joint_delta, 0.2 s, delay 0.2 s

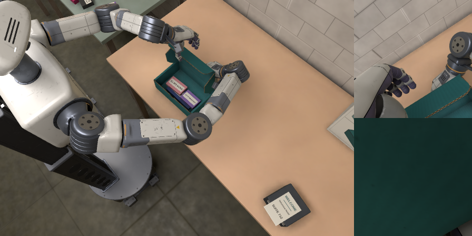R joints 62 32 -69 52 -65 77 99, 598 -184 856, -14 14 -98, -1 99 14, 55, tips 15 12 124, 21 82 125, 4 82 125, -13 83 122, -27 85 110. L joints 74 -7 -62 92 31 -108 75, 526 -147 1109, 4 -10 -99, -100 -2 -4, 62, tips 15 -8 125, 21 -85 125, 4 -85 125, -13 -86 121, -27 -88 109. Torso joints 730. Camera 140 -618 1933, 20 33 -92, 75 -66 -7

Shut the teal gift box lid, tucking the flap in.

R500501500502500500501501t500500500i500500500m500500500r501501500l500501500 L540518468461545551510499t500500500i500500500m500500500r500500500 T499
